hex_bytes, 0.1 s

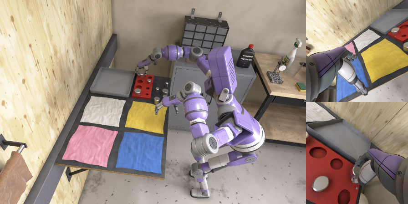R 2 1035 1412, 0 100 0, -100 0 9, 30, tips 14 25 124, 24 70 125, 7 70 125, -10 43 56. L 162 884 864, 0 100 0, 100 0 -8, 96, tips 15 12 123, 21 -106 124, 4 -106 125, -13 -107 122. Base. Camera 1980, 6 69 72, 100 -9 0

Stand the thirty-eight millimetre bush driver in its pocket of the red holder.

80080181F800800800D84800800800800800800800800800800800800800800800800800800000800800800800800800800800800800800800800800800
